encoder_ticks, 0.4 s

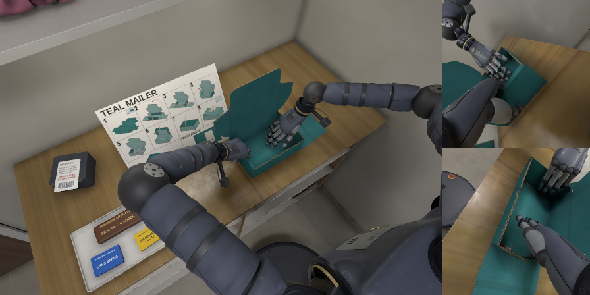R joints 76 36 -95 83 90 -64 -41, 537 -162 29, -2 -37 -93, 5 93 -37, 30, tips 55 104 74, 27 143 97, 4 156 99, -18 145 97, -40 123 85. L joints 98 30 -140 91 4 17 61, 527 87 25, 21 -12 -97, 3 99 -12, 3, tips 17 -47 122, 21 -66 125, 5 -64 124, -12 -62 121, -27 -64 109. Torso joints 760. Base. Camera 145 311 870, 47 -19 -86, -39 -92 -1
2908,2455,971,2994,3072,1321,1580,30,55,104,74,27,143,97,4,156,99,-18,145,97,-40,123,85,3163,2390,454,3085,2092,2239,2740,3,17,-47,122,21,-66,125,5,-64,124,-12,-62,121,-27,-64,109,760,0,0,2048

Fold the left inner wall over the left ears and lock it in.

2880,2454,967,2964,3066,1338,1550,19,56,105,74,27,143,97,4,154,101,-18,145,98,-40,123,85,3160,2387,455,3077,2092,2245,2740,0,16,-74,106,20,-46,117,4,-57,121,-11,-57,120,-27,-65,109,759,0,0,2048
